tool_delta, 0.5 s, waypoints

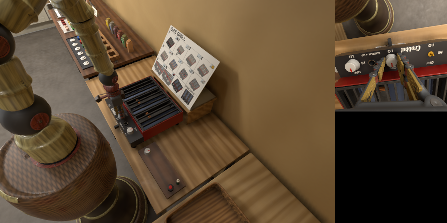R -266 834 647, 0 100 1, -45 -1 89, 34. Base. Camera 946, 0 78 62, 100 0 0

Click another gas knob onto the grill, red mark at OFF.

R500498515500500500490 B500500500
